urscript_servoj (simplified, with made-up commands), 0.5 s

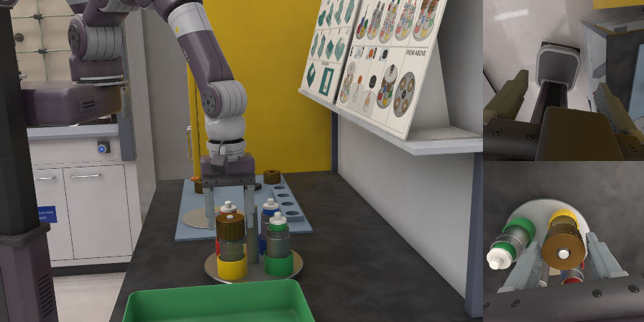R joints 122 52 29 66 1 33 -143, -183 -586 119, 1 0 -100, -36 93 0, 60. L joints -27 35 13 102 0 30 27, 412 4 232, 0 0 -100, 0 -100 0, 94. Torso joints 892. Base. Camera -1024 -873 442, 93 29 -23, 29 -96 -4
right: servoj([2.1251, 0.9148, 0.5012, 1.1488, 0.0088, 0.5804, -2.4995])
right: rq_move(91)
left: servoj([-0.4783, 0.6153, 0.2333, 1.7778, 0.0008, 0.5162, 0.4776])
left: rq_move(0)
set_torso([0.892])
set_base([0.000, 0.000, 0.0000])

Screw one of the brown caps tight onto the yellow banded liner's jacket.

right: servoj([2.1252, 0.9136, 0.5026, 1.1494, 0.0061, 0.5763, -2.9023])
right: rq_move(140)
